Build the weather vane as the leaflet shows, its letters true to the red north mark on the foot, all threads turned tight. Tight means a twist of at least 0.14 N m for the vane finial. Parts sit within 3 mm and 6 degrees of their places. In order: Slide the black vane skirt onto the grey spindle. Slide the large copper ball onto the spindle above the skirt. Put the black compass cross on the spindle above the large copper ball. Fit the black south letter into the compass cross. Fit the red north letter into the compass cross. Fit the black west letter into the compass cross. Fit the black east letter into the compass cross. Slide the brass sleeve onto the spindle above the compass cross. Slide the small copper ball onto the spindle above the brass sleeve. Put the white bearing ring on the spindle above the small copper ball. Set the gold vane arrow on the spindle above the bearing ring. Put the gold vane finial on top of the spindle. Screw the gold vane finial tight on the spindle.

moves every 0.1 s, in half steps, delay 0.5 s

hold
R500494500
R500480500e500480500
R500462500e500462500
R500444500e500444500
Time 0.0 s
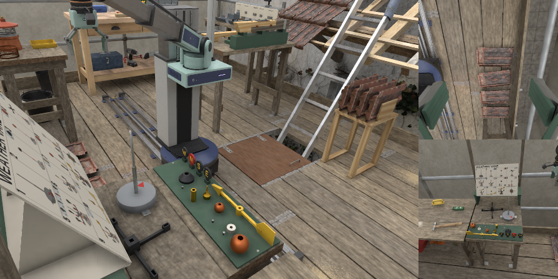C530 R406564499500600500418500443096e415517520

R500434500e499434498
R500434500e500434500
R500442500e500442500
R500458500e500456500
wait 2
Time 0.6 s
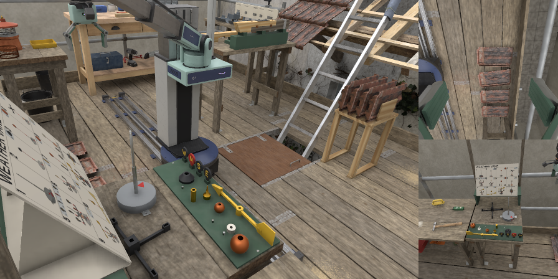C530 R406559499500600500418500443096e415512520

hold
hold
hold
B502500500
B507500500
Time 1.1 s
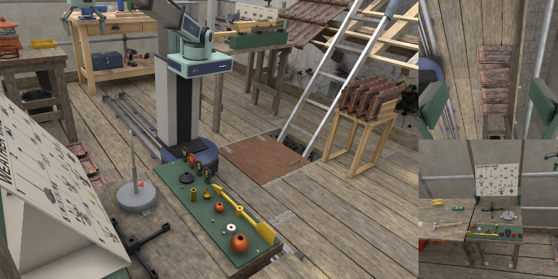C530 R406549499500600500418500443096e415502520

B516500500
B525500500
B535500500
B543499500
B551499500
B557500500
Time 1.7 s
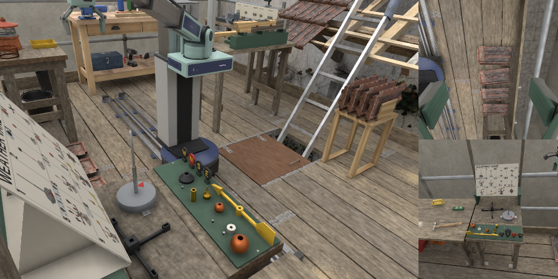C530 R407549498500600500418500443096e415501519

B562500499
B567499499
B571500499
B573500500
B574499500
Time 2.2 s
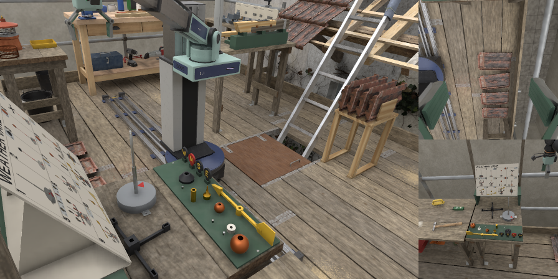C530 R420549478500600500418500443096e429501499

B574499500
B573500500
B571500500
B567500500
B562500499
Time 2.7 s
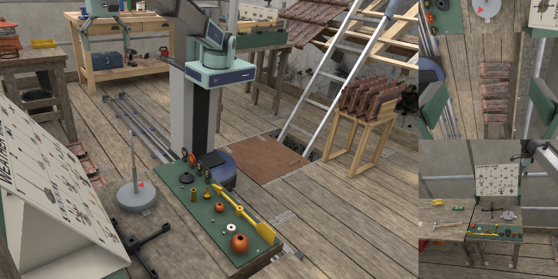C530 R440549448500600500418500443096e449501469

B556500499
B550499500
B543500500
B535500500
B526500500
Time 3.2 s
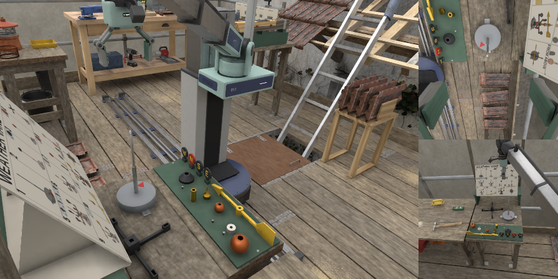C530 R461549419500600500418500443096e469501440

B516500500
B507500500
hold
hold
hold
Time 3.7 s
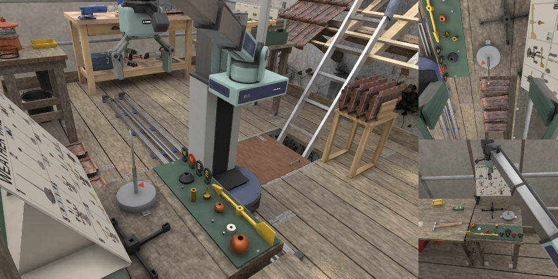C530 R472549403500600500418500443096e479501425

hold
hold
R501510508503498501500
R501524521503496503490
R500550542508494504500
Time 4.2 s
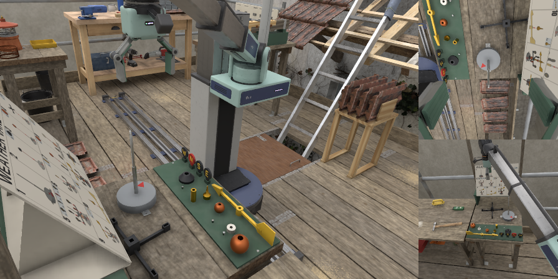C530 R473549400500600500418500443096e482501422

R501574565511492507480
R499596585514488510500
R501612597515486512486
R500618601515484514500
R499620604515486514500
R499614597515486514500
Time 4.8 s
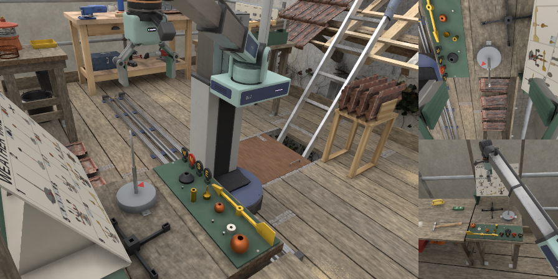C530 R473555405498600503419500441086e483507425

R501604590515488512500
R501582571512490511500
R500558551509492508500
R499532528
R500514513
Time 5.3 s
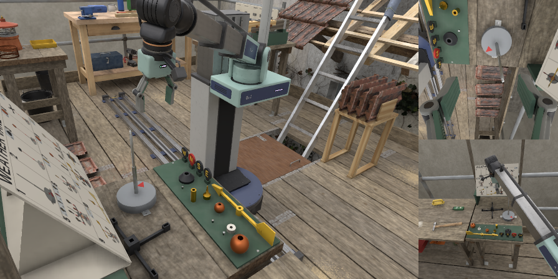C530 R473577425489599512425500434073e488529440

hold
hold
hold
R501510504497494499500
R505522509494488496500
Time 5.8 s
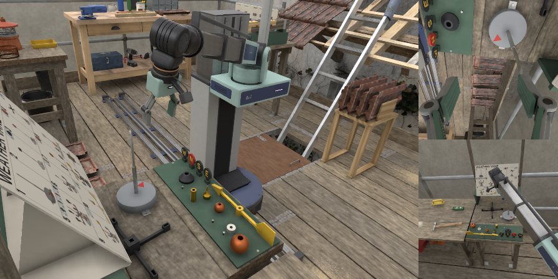C530 R473589435483597517429500430073e492540447

R509546520490476489500
R514566529485464482500
R519590536483450474500
R522602541481442468500
R524614545481438464500
R526616546483436462500
R528620545487436460500
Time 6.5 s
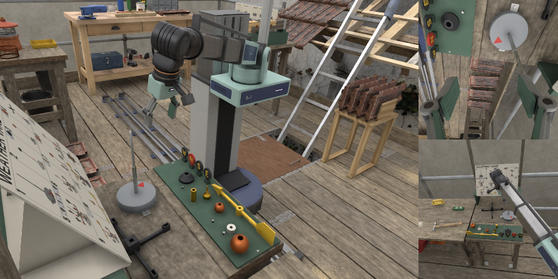C530 R474593436485598513434500425072e491544453

R529622547488434460500
R529624547492434458500
R531626549497436459500
R532620546500442462500
R531610540504450467500
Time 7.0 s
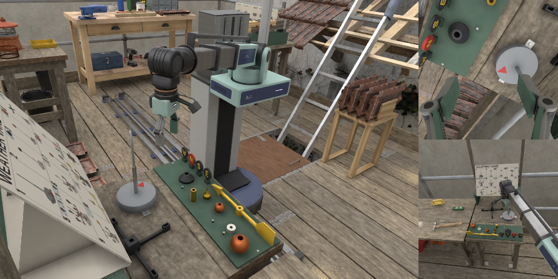C530 R477612444502600500465501406072e487559466

R525586532502464476500
R518564521503476484500
R510536511
R506518504
hold
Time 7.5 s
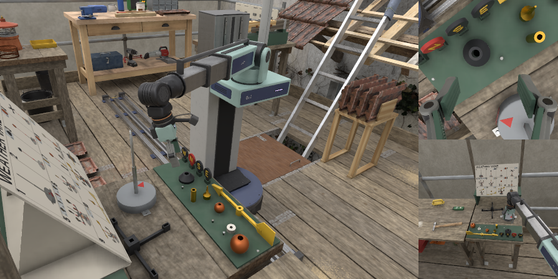C530 R484638454532595504512500401073e478587473

hold
hold
R501502502501500496500
R503506501502500489500
R507512502505500477500
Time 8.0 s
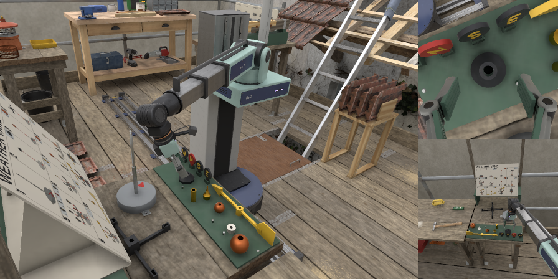C530 R487649457539591510525500403073e477595473

R511518502508500468500
R514526504509500465500
R516534505509500470500
R518536504506500479500
R516534505
R512524504
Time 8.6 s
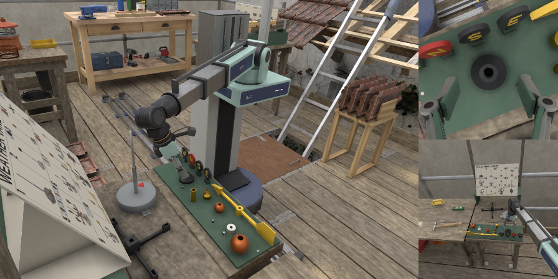C530 R488650458546588512525500403072e474598472

hold
R503506501
R500502500500500500473
hold
hold
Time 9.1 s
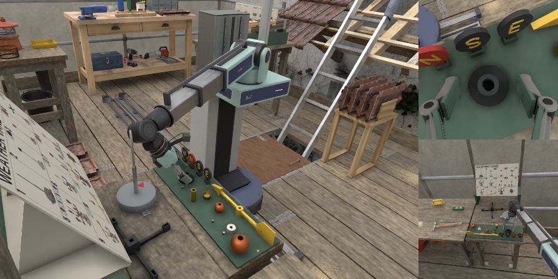C530 R491656458559579515525500403072e470607471

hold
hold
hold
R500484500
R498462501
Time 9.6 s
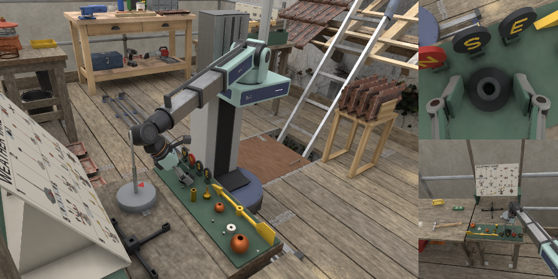C530 R491657459560579515525500403055e471609471

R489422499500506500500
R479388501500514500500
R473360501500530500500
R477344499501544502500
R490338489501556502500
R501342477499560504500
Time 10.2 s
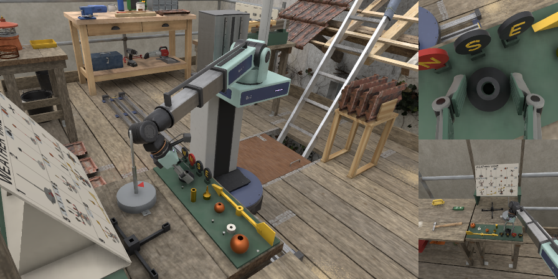C530 R491653459560579515525500403056e470605471

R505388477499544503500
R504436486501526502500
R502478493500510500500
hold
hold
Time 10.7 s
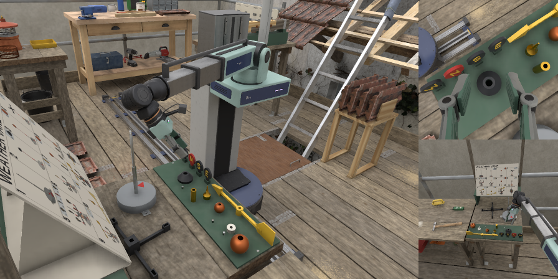C530 R487623457560580498497500400045e468579479

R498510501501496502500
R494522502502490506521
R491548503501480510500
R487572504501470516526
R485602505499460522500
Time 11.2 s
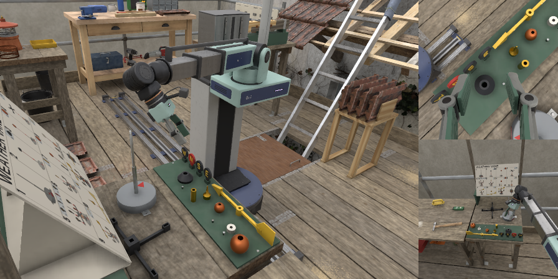C530 R488616456559581492486500401045e469572481

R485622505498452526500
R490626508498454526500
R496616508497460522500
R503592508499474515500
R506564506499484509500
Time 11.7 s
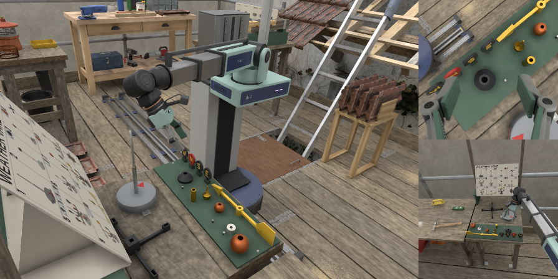C530 R486623456555584498497500400072e469575478

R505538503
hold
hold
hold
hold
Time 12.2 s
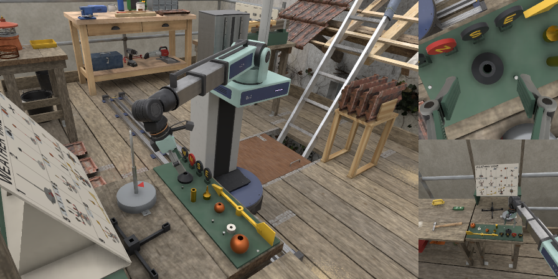C530 R485645457541591510523500403072e475591473

R503502501501500496500
R504506501502500489500
R509512501505500477500
R511518502508500468500
R516526503507500466500
R518534504507500470500
R519538506506500479500
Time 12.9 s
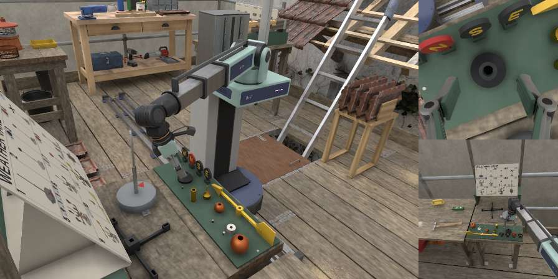C530 R486649458540591511525500403072e476596473

R516536505
R512524504
R507512502
hold
R500502500500500500474
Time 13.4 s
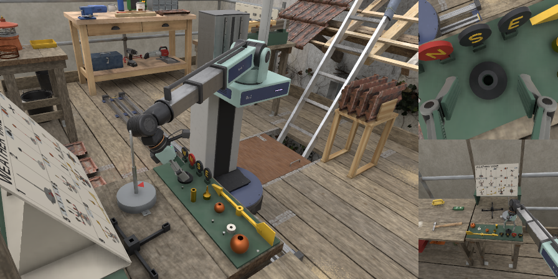C530 R488653458556582514525500403072e470603471

hold
hold
R500500500
hold
hold
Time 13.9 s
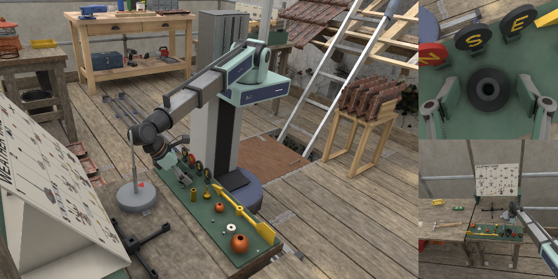C530 R490657459560579516525500403072e470609471

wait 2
R500482500
R498462501
R485424499500506500500
R472394497501514502500
R466364494499532503500
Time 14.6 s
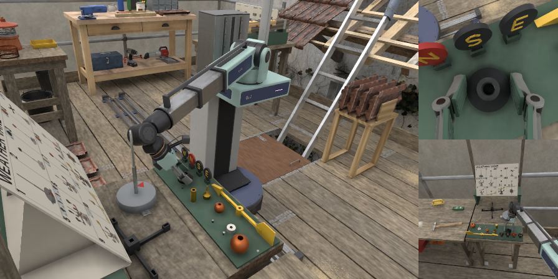C530 R490657459560579515525500403055e470609471

R474348492499548503500
R488342483499558503500
R498342469499562503500
R487346454501556502500
R467354439500546500500
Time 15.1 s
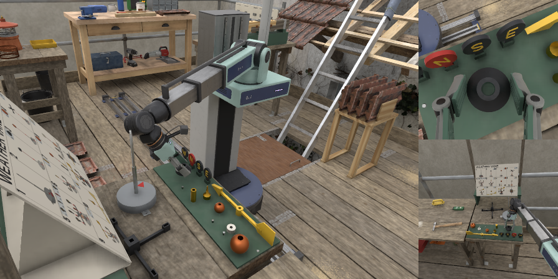C530 R487643458560579512519500402055e467596472

R438368430499532498500
R413384424499522496500
R394402424
R382416426499504496500
R380436433
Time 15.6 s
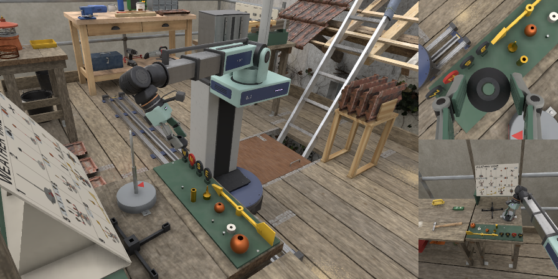C530 R484612452558581489481500402055e466569479

R387456441499498496500
R414484457499498498500
R445506474499498498500
R475514487
hold
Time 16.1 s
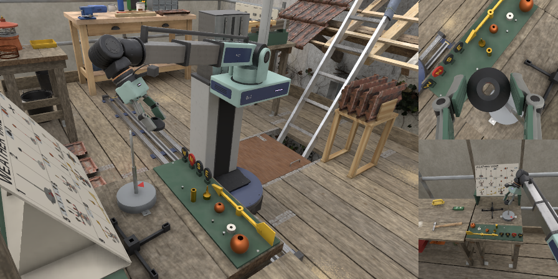C530 R464593438558579483472500404055e447552466

hold
R500502500
hold
hold
R500508500
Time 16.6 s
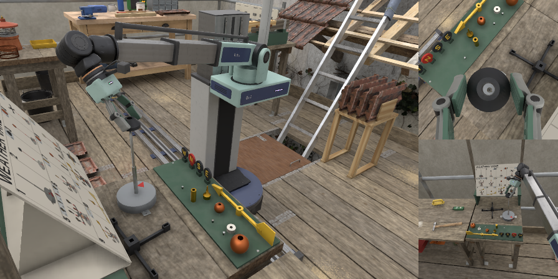C530 R453592432560579484473500404055e435551460

R500516500
R500524500
R500530500
R500540500
R500554500
R500580500
R500604500
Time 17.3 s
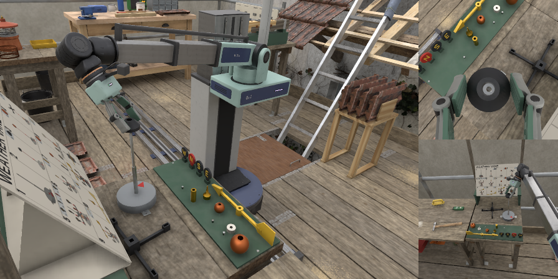C530 R453593432559579484473500404055e435553460

R498620501
R498622501
R499604503501500502500
R501584502
R500572500
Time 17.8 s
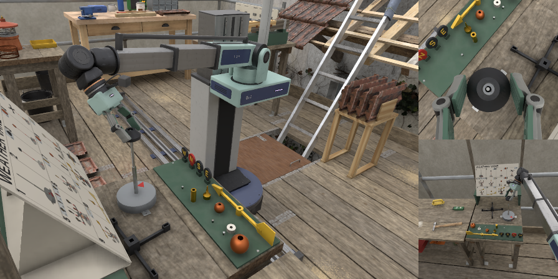C530 R453602432560579483473500404055e435560460

R500576500
R500590500
R500604500
R500604500
R500598500
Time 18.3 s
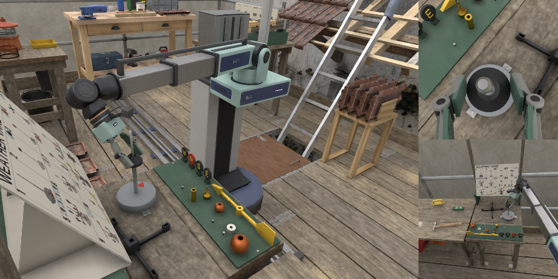C530 R453625432559579484473500404055e435582460

R500574500
R500552500
R500528500
hold
hold
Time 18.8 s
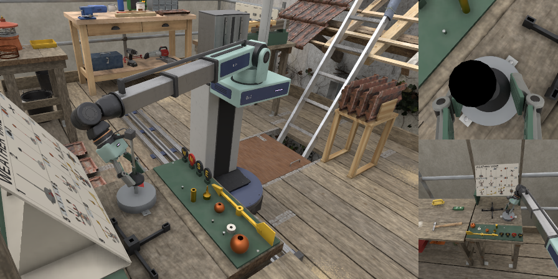C530 R453643432559579484474500404055e435598460

hold
R500502500500500500513
hold
hold
hold
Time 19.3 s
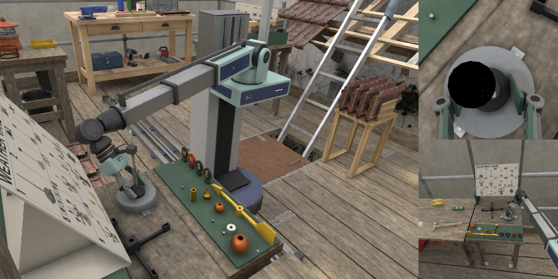C530 R453652432559579484474500404055e435604460

hold
hold
R482476504
R467450509
R459412510501504502500
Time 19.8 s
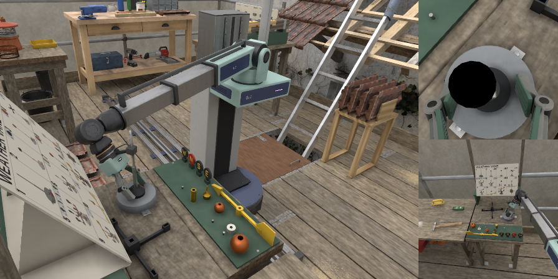C530 R453652432559579484474500404068e435604460

R467382507501510504500
R489358499502516506500
R516346492503522508500
R547348484504526511500
R575358472506530513500
R604384463507530515500
R626412453507530515500
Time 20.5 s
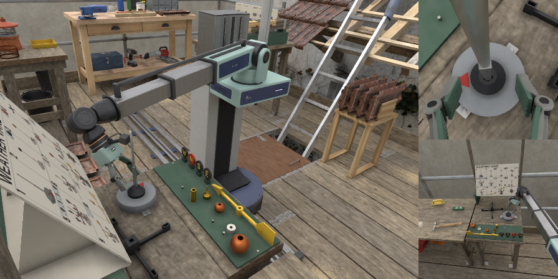C530 R448641433558580483472500404068e431595461

R642450446507528515500
R650480439508528512500
R650510432508526510500
R649532428508526510500
R644550426507526508500
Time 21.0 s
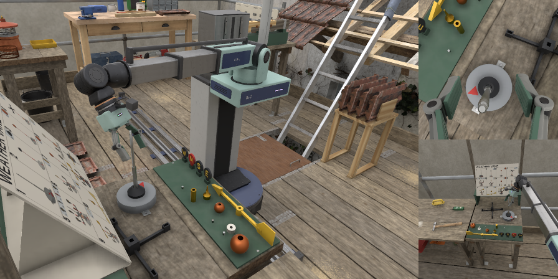C530 R457613430548584476456500410068e444567462

R639564423504526507500
R632576422504526505500
R625584422504524505500
R620590419504524505500
R614596419503524503500
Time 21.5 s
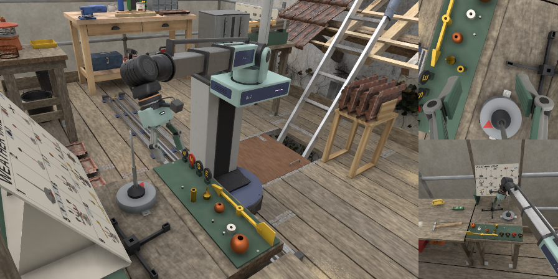C530 R485608418536589473440500420068e476561455

R602600421503524503500
R588600428503522501500
R563586443501516502500
R542566461500510500500
R521540480
